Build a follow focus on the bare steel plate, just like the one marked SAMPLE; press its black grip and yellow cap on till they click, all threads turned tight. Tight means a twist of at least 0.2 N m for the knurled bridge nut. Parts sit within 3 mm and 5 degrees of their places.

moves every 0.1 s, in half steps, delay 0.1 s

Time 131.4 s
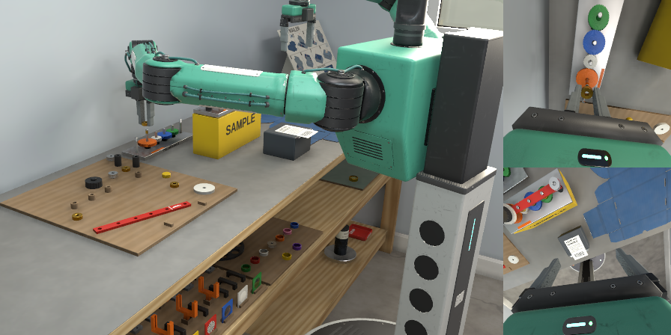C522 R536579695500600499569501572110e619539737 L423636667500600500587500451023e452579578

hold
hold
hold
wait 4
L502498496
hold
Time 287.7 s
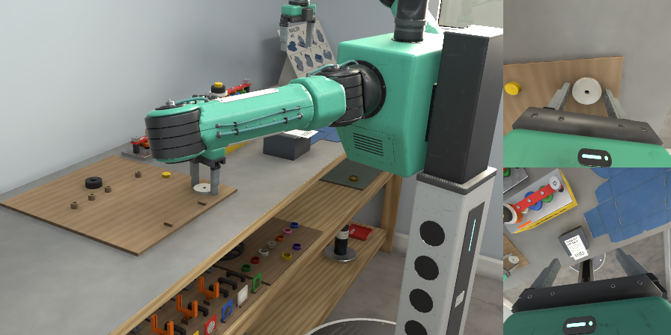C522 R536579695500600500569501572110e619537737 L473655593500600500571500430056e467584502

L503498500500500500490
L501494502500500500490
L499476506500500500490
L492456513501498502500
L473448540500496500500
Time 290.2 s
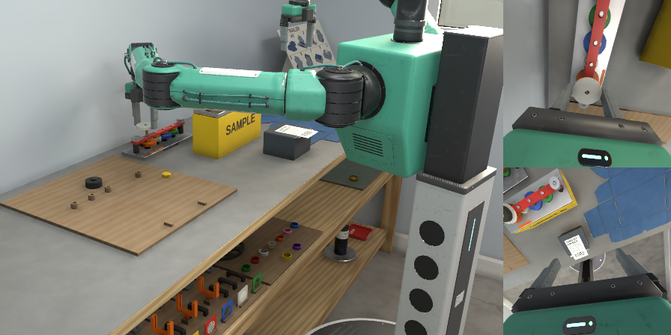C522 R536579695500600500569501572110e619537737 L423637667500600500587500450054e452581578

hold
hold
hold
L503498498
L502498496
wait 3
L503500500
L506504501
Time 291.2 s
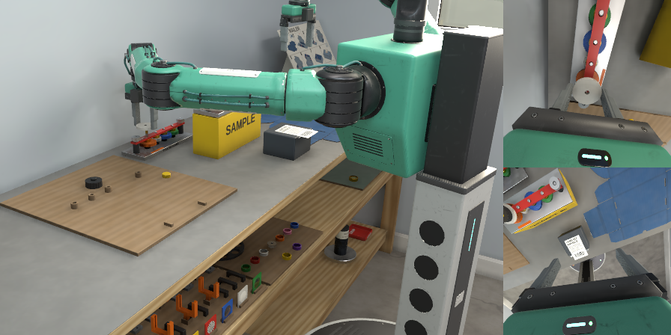C522 R536579695500600500569501572110e619537737 L422638667500600500587500450054e452581578

L506506501
L504508499
L503508500
L502508499
L502508499
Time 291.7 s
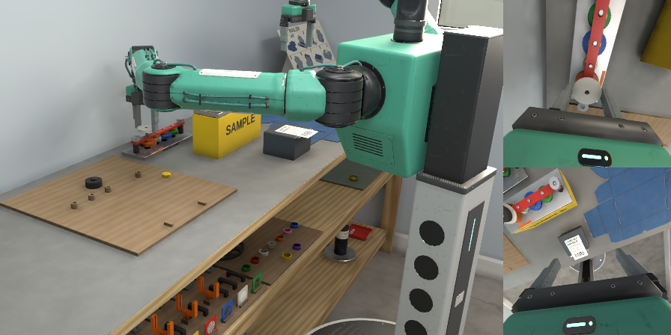C522 R536579695500600500569501572110e619537737 L423640667500600500587500450054e452582578

L502508499
L502506499
L502506499
L503508498
L504508499
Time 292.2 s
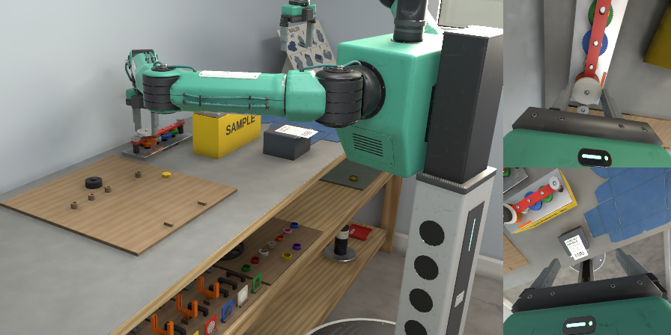C522 R536579695500600500569501572110e619537737 L423643667500600500587500450054e452584578

L503506500
L502506499
L502506499
L502504499
hold
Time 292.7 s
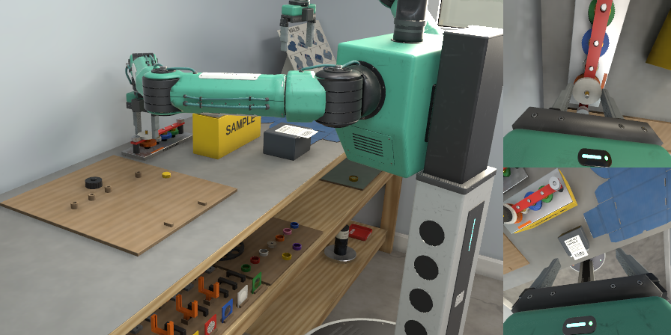C522 R536579695500600500569501572110e619537737 L423645667500600500587500450054e452585578

hold
L503500498500500500510
hold
hold
L501482494
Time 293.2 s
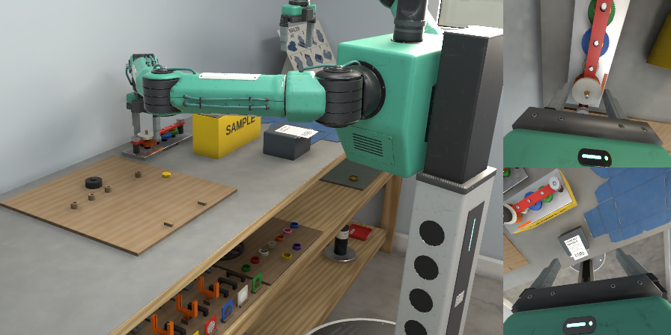C522 R536579695500600499569501572110e619537737 L423645667500600500587500450064e452585578

L499460488500498500500
Re496504501 L490454460500494500500e494476472
L478462424500490500500
L466478398500486500500
L463492390500484500491
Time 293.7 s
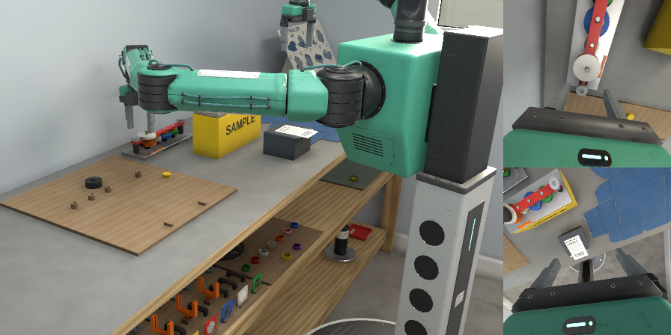C522 R536579695500600499569501572110e619537737 L419637655500600500590500455064e450581569

L465502389500484500500
L466504391500484500500e504500415
L466504391500486500500e507496420
L467502390500486500500
L467502390499484498500
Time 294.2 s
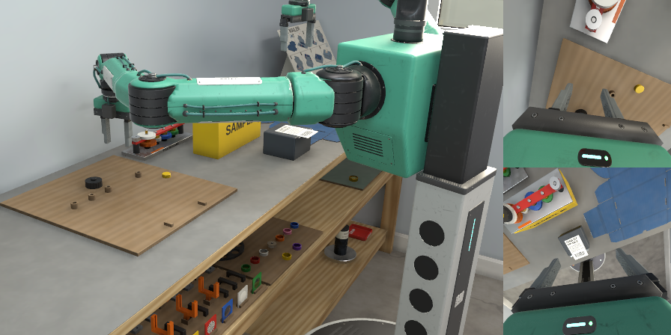C522 R536579695500600499570501572110e619537737 L409638625500600501595500469055e451581543

L466504391497484500500
L470510403498486501500
L476516418500488500500
L484522445500492500500
L491528472e504504489
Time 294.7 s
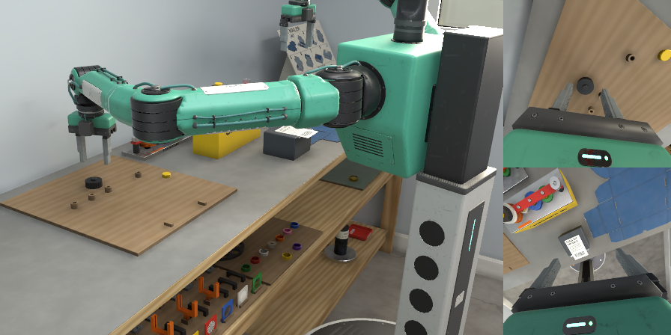C522 R536579695500600500569501572110e619537737 L400641598501600500598500482055e456583524

L500522490498498501500e500498500
L502508496e500502503
Le500502503
hold
hold
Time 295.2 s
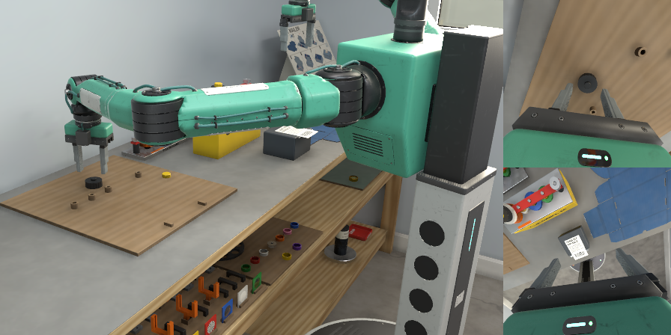C522 R536579695500600500569501572110e619537737 L399646596500600500599500483055e456583522

hold
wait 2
L502496503
hold
hold
L504518502
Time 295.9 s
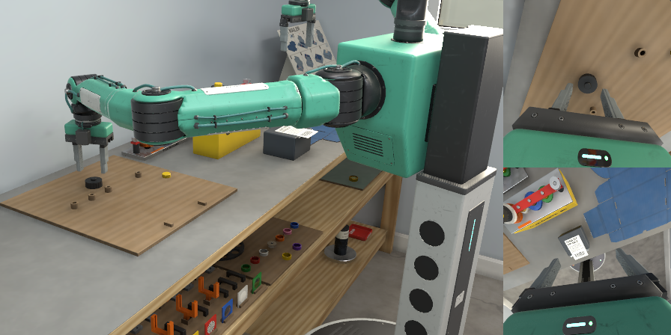C522 R536579695500600500569501572110e619537737 L399646596500600500599500483055e456583522

L506536501
L506540501
L503534500
L503520500
L503506500500500500460
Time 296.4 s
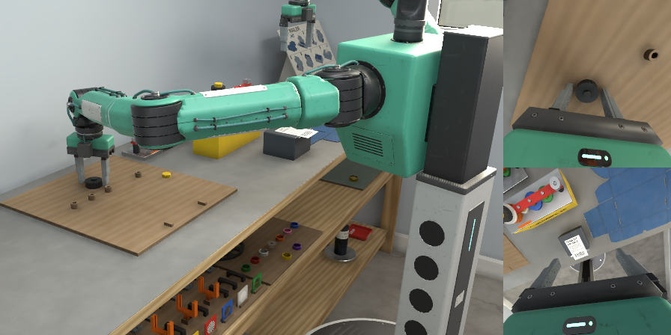C522 R536579695500600500569501572110e619537737 L400655596500600500599500483055e456585523

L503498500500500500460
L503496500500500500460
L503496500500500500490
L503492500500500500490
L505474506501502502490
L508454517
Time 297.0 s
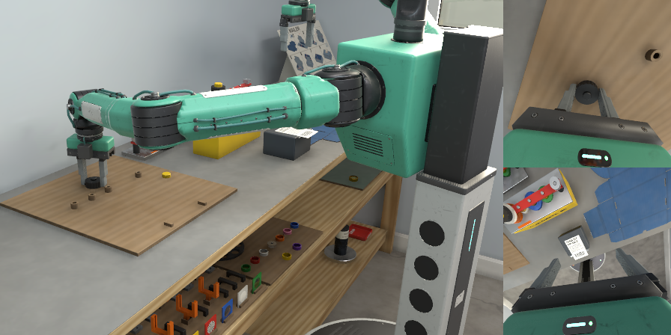C522 R536579695500600500569501572110e619537737 L400655596501600500599499483043e456586523

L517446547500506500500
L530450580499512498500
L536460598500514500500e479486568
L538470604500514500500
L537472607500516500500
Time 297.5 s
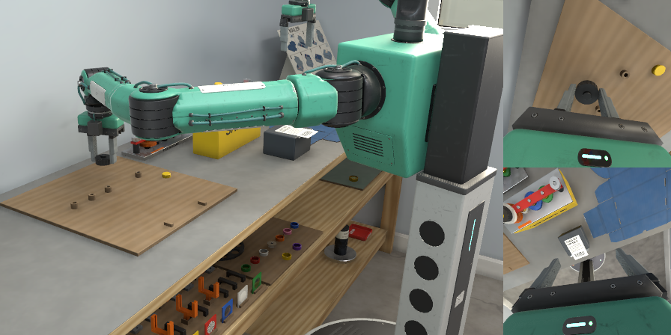C522 R536579695500600500570501572110e619537737 L405643612500600500597500476044e453583532

L537474607500516500500
L537474607501514502500
L540474607501514502500e492488593
L540476607500516500500e499486598
L538476604500516500500e504492599
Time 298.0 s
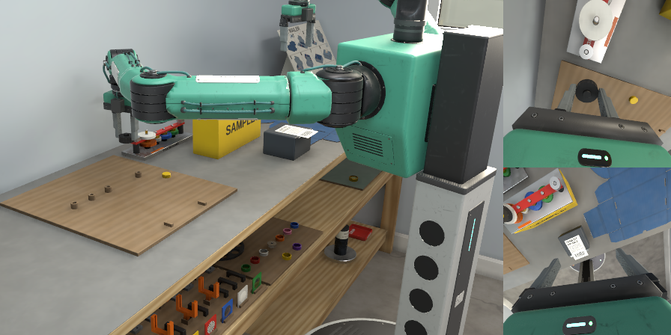C522 R536579695500600500569500572110e619537737 L415637642500600500593500462043e450581555

L533484595501514502500e509496588
L530496580501512502500
L522510553
L512520526500504500500
L504516509
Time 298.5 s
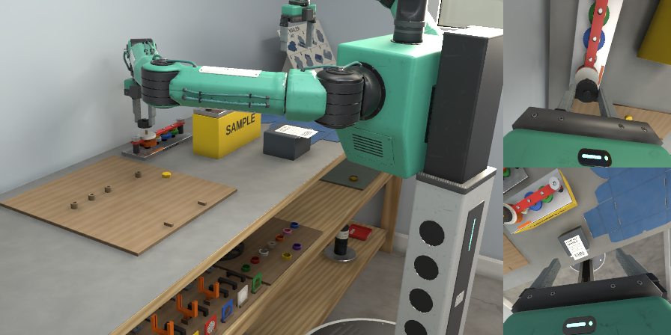C522 R536579695500600499569501572110e619537737 L423635666500600499587500451043e451580577

hold
L503498500
hold
hold
hold
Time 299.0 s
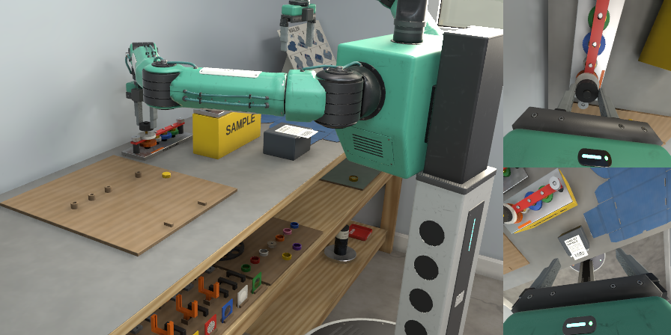C522 R536579695500600500569501572110e619537737 L423637667500600500587500450043e452581578

hold
hold
L502498496
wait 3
L500496497
hold
hold
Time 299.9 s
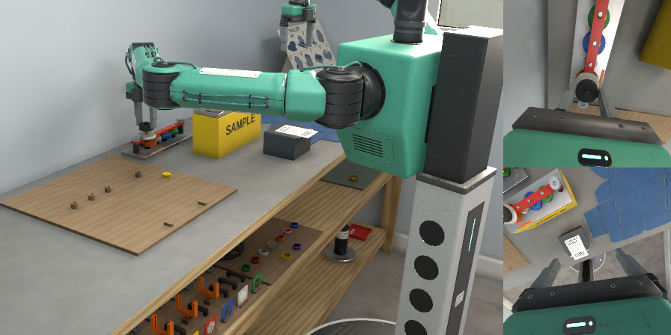C522 R536579695500600500569501572110e619537737 L423637667500600500587500450043e452581578

L502502496
L503506498
L502510499
L502510499
L500512497
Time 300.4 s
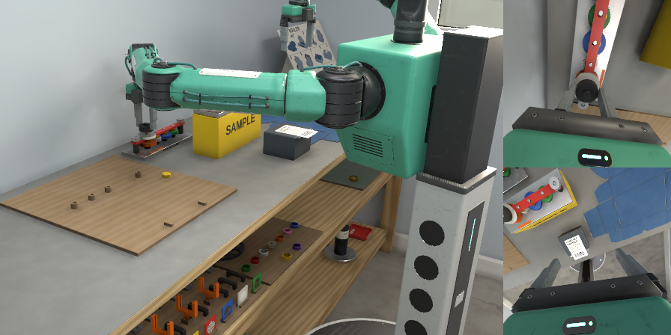C522 R536579695500600500569501572110e619537737 L423638667500600500587500450043e452582578

L502510496
L502508496
L502508496
L502510496
L502514496
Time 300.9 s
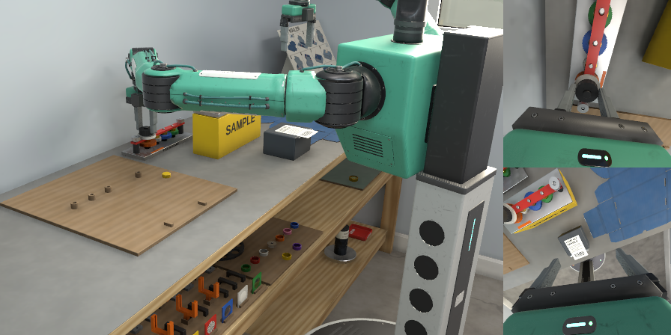C522 R536579695500600499570501572110e619537737 L423641667500600500587500450043e452583578

L500518497
L500522497
hold
hold
hold
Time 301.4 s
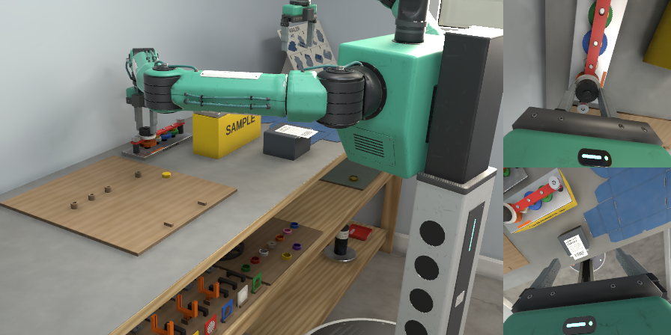C522 R536579695499600500569501572110e619537737 L423641667500600500587501450043e452584578

hold
L501508494
L501500494
L501498494
L501498494500500500510
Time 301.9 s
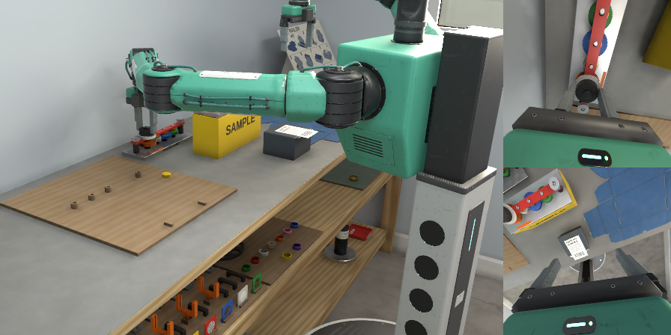C522 R536579695500600499570501572110e619537737 L423641667500600500587500450042e452584578

hold
hold
hold
L503494500
L503476500e502484506
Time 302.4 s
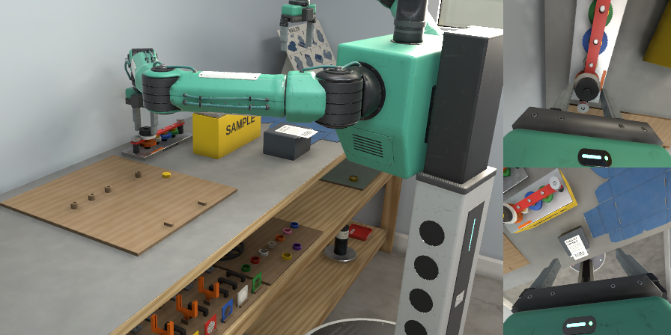C522 R536579695500600500569501572110e619537737 L423641667500600500587500450052e452584577

L505456496
L514450475
L523458450
L530478430
L535504416
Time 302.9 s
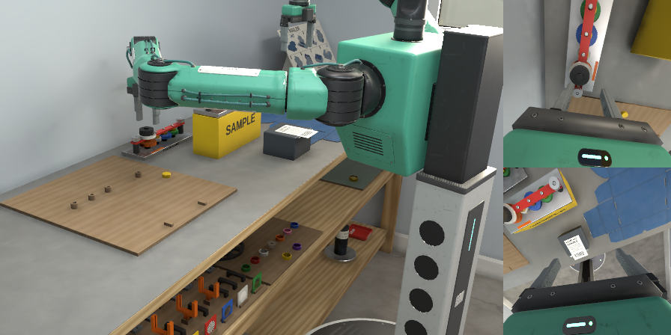C522 R536579695500600499569501572110e619536737 L426631660500600500587500450052e451579571

L537518412e495508414
L537522412499500498483e501506414
L540522413e507510415
L540522413e511512417
L538522414e513506418
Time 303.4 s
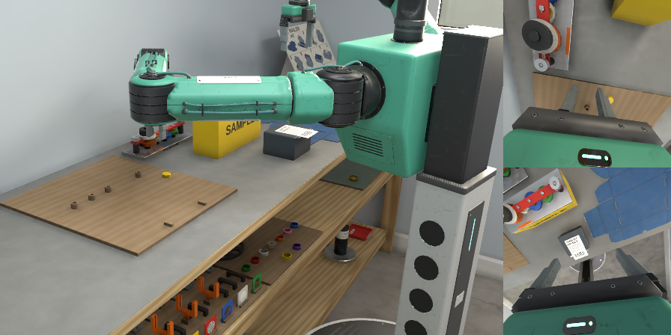C522 R536579695500600499570501572110e619537737 L436637636500600500587500450035e450580546

L537524415500500500500
L535530424
L531534437
L520536460
L510532483
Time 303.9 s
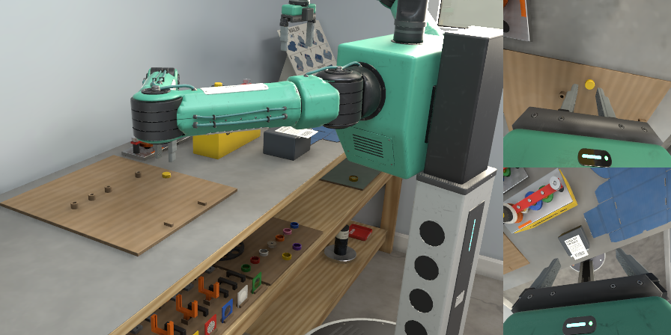C522 R536579695500600500569501572110e619537737 L445645615500600500587500450035e456583524

L505520494
L503506498
hold
hold
L503498500
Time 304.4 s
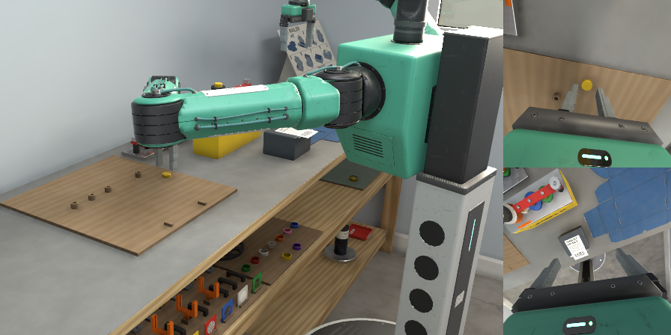C522 R536579695500600500569501572110e619537737 L445649614500600500587500450035e456584522

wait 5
L503498500
hold
hold
L503512500
L504524502
L503528500
L500522500
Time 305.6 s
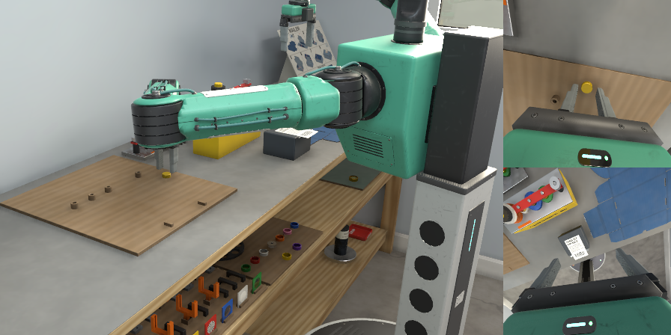C522 R536579695500600500569501572110e619537737 L445652615500600500587500450035e456585522

L503512500
L503504500
hold
hold
L503498500500500500464
hold
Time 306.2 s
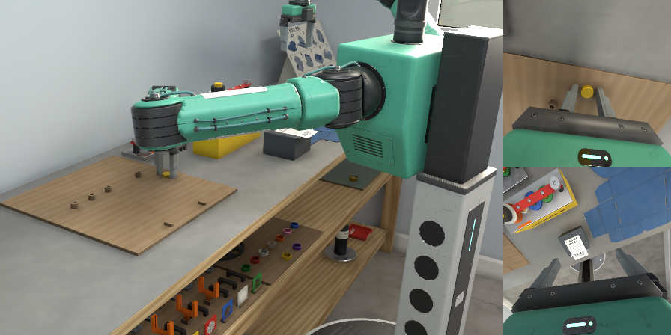C522 R536579695500600500569501572110e619537737 L445656615500600500587500450035e456587523

hold
hold
L503492500
L499472506
L496452515
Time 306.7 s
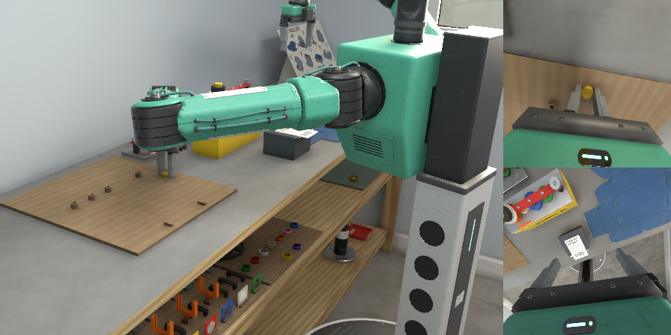C522 R536579695500600500569501572110e619537737 L445655615500600500587500450023e456586523

L485444541e485484544
L473444568e477478572
L468454584
L464464589
L464468589
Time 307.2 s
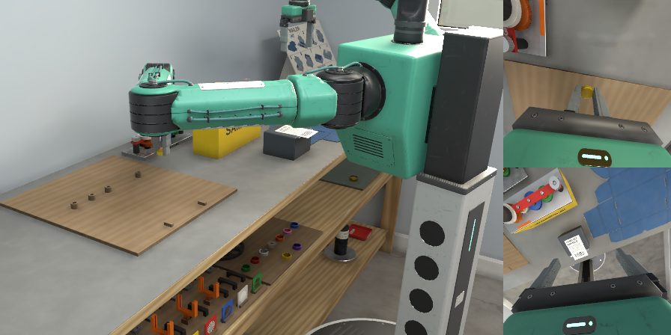C522 R536579695500600500570501572110e619538737 L439642628501600500587499450023e452582536

L464468589
L464468589
L464470589
L466476588e505488601
L470484580e510490597
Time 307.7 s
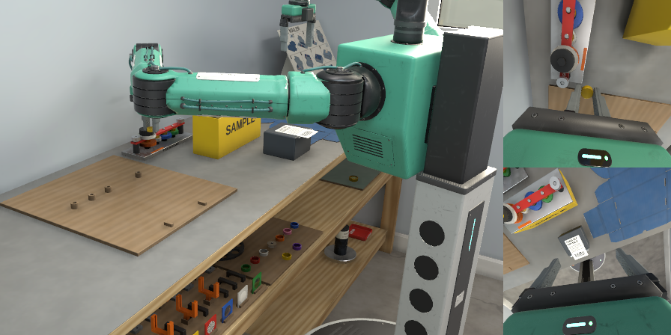C522 R536579695500600500569501572110e619537737 L428634653501600500587499450023e450580563

L479504556e510502570
L489522528e507514540
L493518510e503508520
hold
L502498499
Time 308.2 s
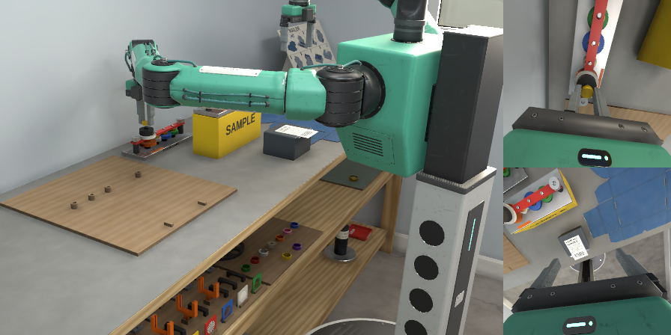C522 R536579695500600500569501572110e619537737 L423636667500600500587500450023e452580578

hold
hold
hold
L503502500
L504506502
L504508502
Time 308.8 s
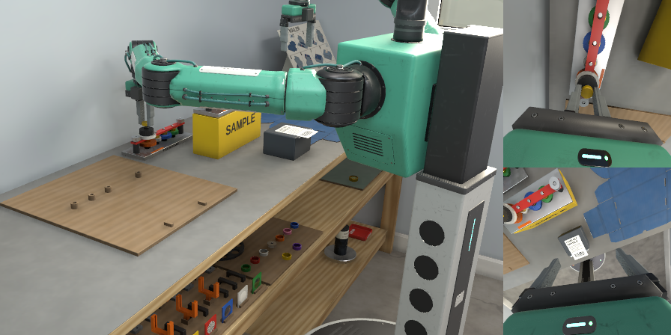C522 R536579695500600500570501572110e619537737 L423636667500600500587500450023e452580578

L503508500
L503508500
L502508499
L502508499
L503512498
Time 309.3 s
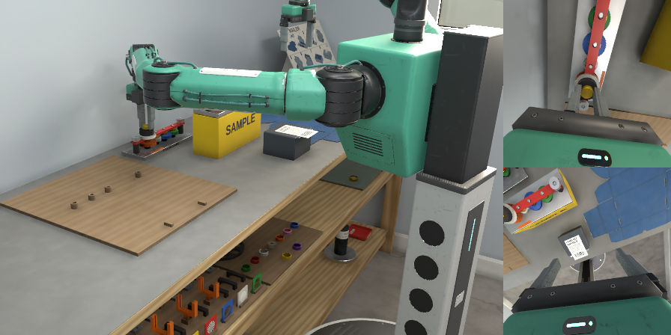C522 R536579695500600500569501572110e619537737 L423639668500600500587500450023e452581578

hold
L502512499
hold
hold
L502504499
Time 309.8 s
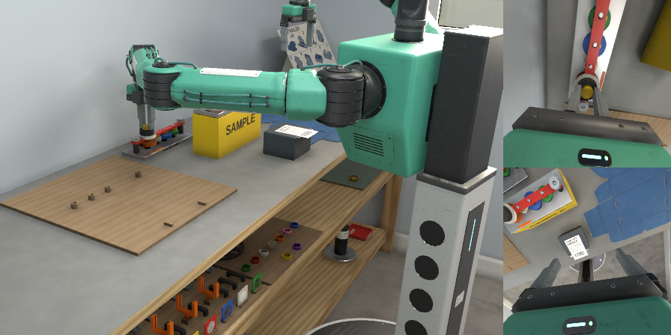C522 R536579695500600500569501572110e619537737 L423639668500600500587500450023e452582578

L502500499
L502498499
L503498498500500500510
hold
hold
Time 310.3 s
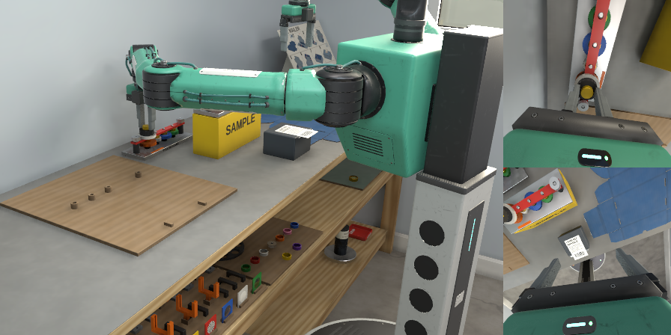C522 R536579695500600500569501572110e619537737 L423639668500600500587500450033e452582578

hold
L502494499
L502470499
L500440497500500500527
L498414491
L493400480e502454493
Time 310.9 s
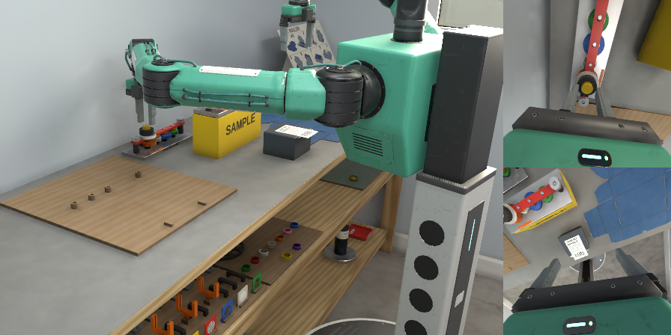C522 R536579695500600500569501572110e619537737 L423633668500600500587500450034e452579578

L484398465e501450484
L477408455
L479430458
L483452468
L494474485
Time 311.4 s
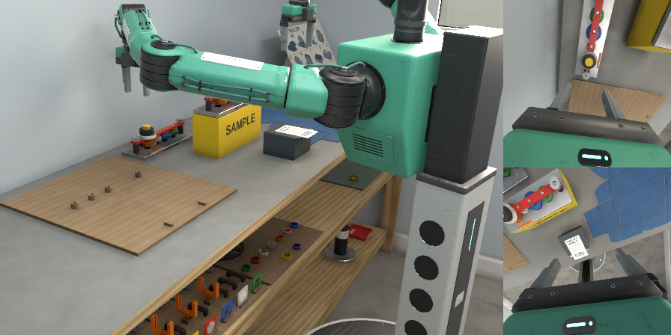C522 R536579695500600500569501572110e619537737 L418608659500600500587500450060e451568572

hold
hold
L502498499
hold
hold
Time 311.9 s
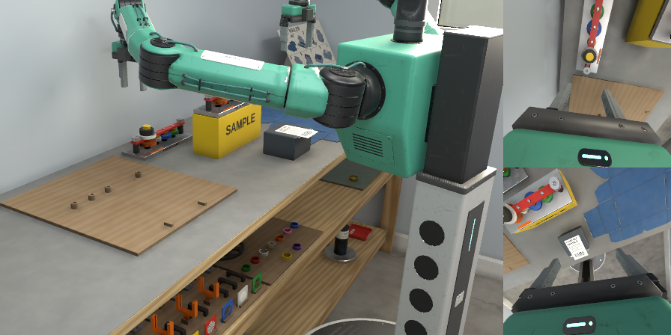C522 R536579695500600499570501572110e619537737 L417605657500600500587500451060e452567571

hold
hold
hold
hold
hold
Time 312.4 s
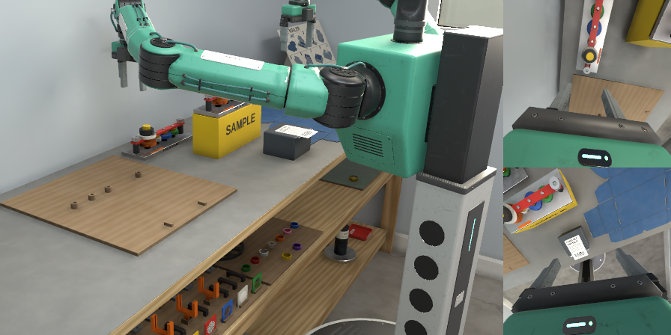C522 R536579695500600500569501572110e619537737 L417605657500600500587500451060e452567571

hold
hold
hold
hold
hold
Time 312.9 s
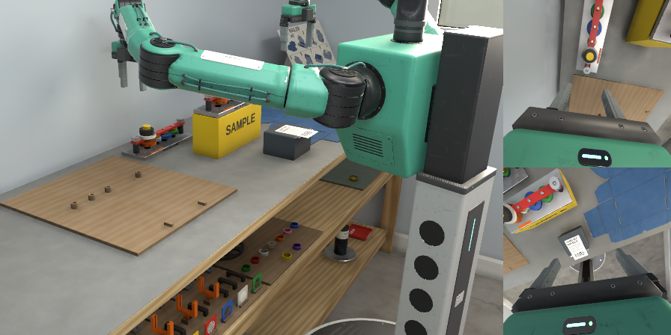C522 R536579695500600500569501572110e619537737 L417605657500600500587500451060e452567571

done
